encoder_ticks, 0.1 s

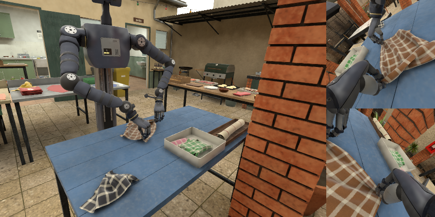R joints 46 13 -96 72 25 -29 37, 466 72 29, 3 3 -100, 62 79 4, 0, tips 14 41 123, 22 48 125, 4 49 125, -13 47 122, -28 48 109. L joints 4 65 -67 108 -19 -20 69, 312 255 42, 5 -3 -100, -84 55 -6, 0, tips 15 -37 125, 22 -50 126, 6 -49 125, -13 -47 122, -28 -49 109. Torso joints 893. Base. Camera 1278 -371 529, -77 55 -32, 56 82 4
2567,2197,958,2870,2332,1717,2469,0,14,41,123,22,48,125,4,49,125,-13,47,122,-28,48,109,2096,2792,1285,3281,1831,1822,2834,0,15,-37,125,22,-50,126,6,-49,125,-13,-47,122,-28,-49,109,893,0,0,2048

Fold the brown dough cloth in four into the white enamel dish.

2585,2214,967,2928,2342,1665,2475,0,21,75,103,18,26,113,5,36,118,-13,47,122,-28,48,109,2082,2807,1301,3340,1852,1739,2855,0,21,-79,101,18,-27,113,5,-38,119,-13,-47,122,-28,-49,109,893,0,0,2048
